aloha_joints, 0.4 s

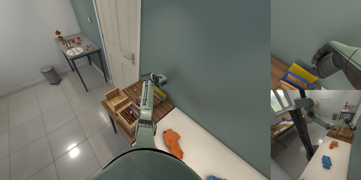R joints -9 36 73 -35 -71 43, 834 12 199, 20 -14 -97, 80 -55 25, 11, tips 19 41 149, 31 71 150, 8 71 150, -13 48 80. Torso joints 709. Base. Head 17 47. Camera 107 23 889, 65 19 -74, 29 -96 0
[-0.158, 0.628, 1.271, -0.606, -1.231, 0.759, 0.10, 0.019, 0.041, 0.149, 0.031, 0.071, 0.150, 0.008, 0.071, 0.150, -0.013, 0.048, 0.080, 0.709, 0.000, 0.000, 0.000, 0.292, 0.827]

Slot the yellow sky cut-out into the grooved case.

[-0.160, 0.633, 1.242, -0.610, -1.213, 0.775, 0.10, 0.019, 0.041, 0.148, 0.031, 0.071, 0.150, 0.008, 0.071, 0.150, -0.013, 0.048, 0.080, 0.709, 0.000, 0.000, 0.000, 0.291, 0.827]
